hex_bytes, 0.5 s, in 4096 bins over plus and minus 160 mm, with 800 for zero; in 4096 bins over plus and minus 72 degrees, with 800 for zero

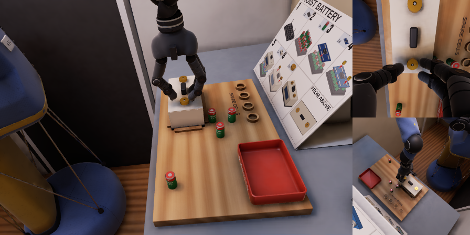R -39 376 555, 1 100 0, 100 -1 -2, 29, tips 0 -26 177, 15 25 178, -15 25 178. Base. Camera 515, -9 64 76, 99 15 0

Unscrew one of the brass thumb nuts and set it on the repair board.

8068058FA803806805D068007DC80D800804800800804800800800800
